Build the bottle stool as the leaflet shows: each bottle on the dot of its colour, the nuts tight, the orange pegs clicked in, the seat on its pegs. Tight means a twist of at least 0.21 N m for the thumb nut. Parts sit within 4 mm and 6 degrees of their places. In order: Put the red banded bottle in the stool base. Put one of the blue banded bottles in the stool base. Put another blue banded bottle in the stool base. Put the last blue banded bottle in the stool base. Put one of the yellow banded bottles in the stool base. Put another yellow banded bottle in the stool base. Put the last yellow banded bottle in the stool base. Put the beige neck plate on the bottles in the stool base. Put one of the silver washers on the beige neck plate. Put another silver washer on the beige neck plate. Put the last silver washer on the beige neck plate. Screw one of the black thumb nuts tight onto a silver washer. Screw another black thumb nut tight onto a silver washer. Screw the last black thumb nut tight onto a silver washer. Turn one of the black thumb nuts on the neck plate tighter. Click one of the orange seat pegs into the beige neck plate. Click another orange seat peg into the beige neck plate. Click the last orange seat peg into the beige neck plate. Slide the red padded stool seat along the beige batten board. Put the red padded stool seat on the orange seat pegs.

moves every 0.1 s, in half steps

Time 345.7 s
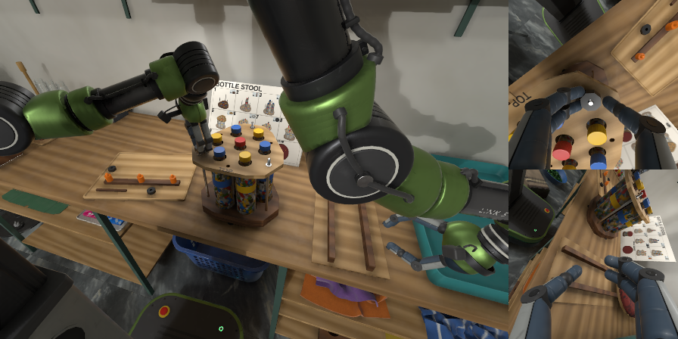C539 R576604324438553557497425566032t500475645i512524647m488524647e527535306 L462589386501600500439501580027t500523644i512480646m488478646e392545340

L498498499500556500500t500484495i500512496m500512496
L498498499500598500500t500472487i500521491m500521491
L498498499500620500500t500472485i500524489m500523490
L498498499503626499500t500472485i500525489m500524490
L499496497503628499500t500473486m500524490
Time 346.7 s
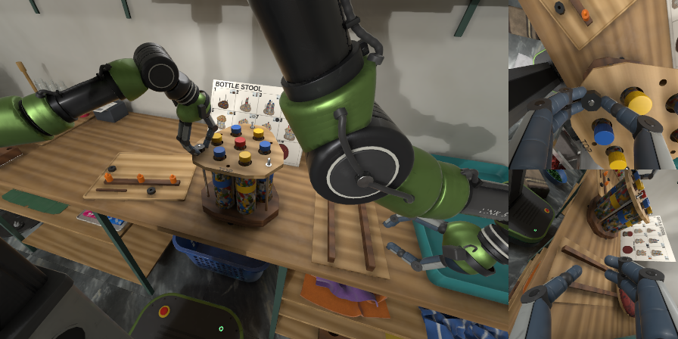C539 R576604324438553558497425566032t500475645i512524647m488524647e527535306 L463590386499600499573501569020t500518643i512482646m488481645e375546333

L496498501501446498500t500502500i500497500m500497500
L496498501501404498500
L496498499500382500500
L498498499502376501500
L498498499502374501500t500499499
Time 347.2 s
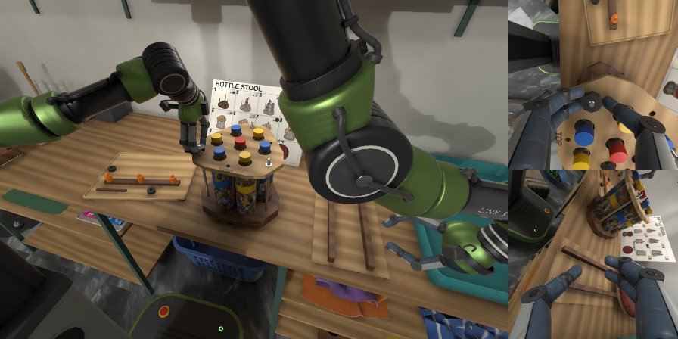C539 R576604324438553557497425566032t500475645i512524647m488524647e528535306 L462590386500600499517501598026t500521643i512479646m488478646e380546336

L498498499502374501500
L498498499500374500500i500498500
L496496499499396502500t500501503i500503501m500503501
L496496499499436502500t500506503i500498501
L498498499499494502500m500503501
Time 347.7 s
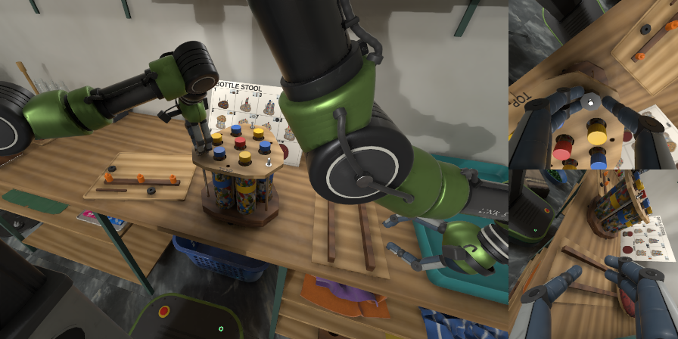C539 R576604324438553557497425566032t500475645i512524647m488524647e527535306 L462589386501600500439501580026t500522645i512479647m488478646e392545340

L498500499500556500500t500496499i500504499m500503499
L499500497500598500500t500481493i500515495m500513495
L497500497500620500500t500469486i500525491m500522491
L496498499503626499500t500472485i500526489m500523490
L496498499503628499500t500472485i500526488m500523490
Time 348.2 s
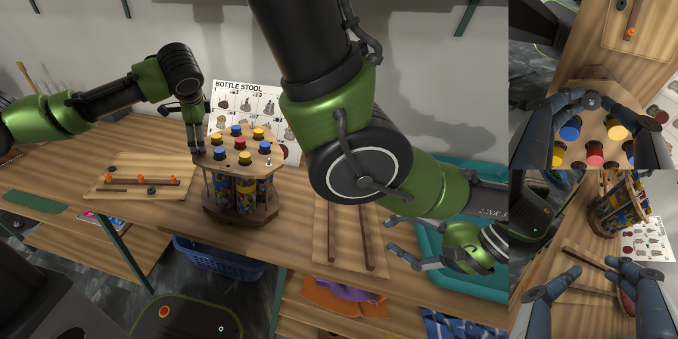C539 R576604324438553558497425566032t500475645i512524647m488524647e527536306 L463590386500600499499501600018t500518643i512481646m488483645e383546337

L496496499503628499500t500473486i500526489m500522491
L496496499503628499500m500521491
L496496499503604497500t500486494i500513495m500511496
L496496501503564497500t500499500i500500501m500499500
L496496501501528496500t500501500i500498500m500498500
